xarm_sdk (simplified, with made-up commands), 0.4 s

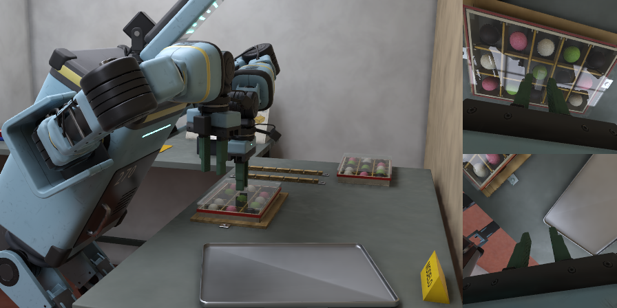R 367 -153 172, 0 0 -100, 91 -41 0, 32. L 359 118 63, 1 0 -100, 0 -100 0, 25. Base. Camera 717 -1263 458, -26 94 -22, 96 27 1
right.set_servo_cartesian([366.7, -152.6, 171.9, 179.9, 0.0, 66.1])
right.set_gripper_position(250)
left.set_servo_cartesian([359.1, 117.5, 63.1, 180.0, -0.3, -0.2])
left.set_gripper_position(195)
base.move(0.0, 0.0, 0.0)

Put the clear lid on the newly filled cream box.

right.set_servo_cartesian([366.6, -152.7, 171.9, 179.8, 0.0, 66.1])
left.set_servo_cartesian([359.2, 117.6, 127.1, 180.0, -0.3, -0.2])
base.move(-0.2, -0.1, 0.0)
